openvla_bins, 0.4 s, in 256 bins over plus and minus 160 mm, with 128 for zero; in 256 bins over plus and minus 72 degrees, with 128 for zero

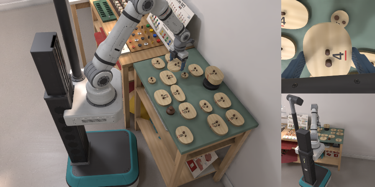R 219 -176 1544, -2 65 76, 60 61 -51, 85. Base. Camera 1156, 1 -65 -76

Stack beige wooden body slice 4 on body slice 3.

201 131 100 127 176 184 172 128 128 128
